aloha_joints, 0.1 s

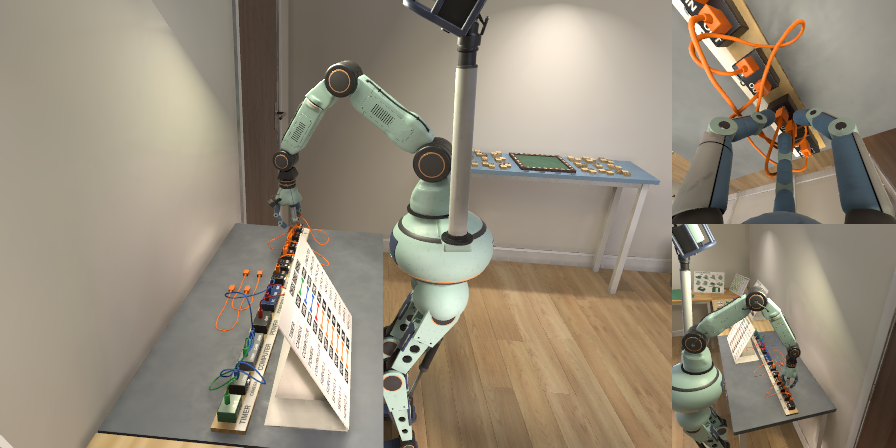R joints 14 44 103 0 32 47, 463 -124 86, -7 -1 -100, 49 -87 -2, 25, tips 0 -20 147, 18 11 147, -18 12 147. Torso joints 313. Base. Camera 184 1525 843, 6 -91 -41, -100 -9 4
[0.242, 0.762, 1.792, -0.008, 0.567, 0.824, 0.18, 0.000, -0.020, 0.147, 0.018, 0.011, 0.147, -0.018, 0.012, 0.147, 0.313, 0.000, 0.000, 0.000]

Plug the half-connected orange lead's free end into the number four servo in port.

[0.257, 0.732, 1.857, 0.040, 0.472, 0.768, 0.21, 0.000, -0.020, 0.147, 0.018, 0.011, 0.147, -0.025, 0.013, 0.149, 0.313, 0.000, 0.000, 0.000]
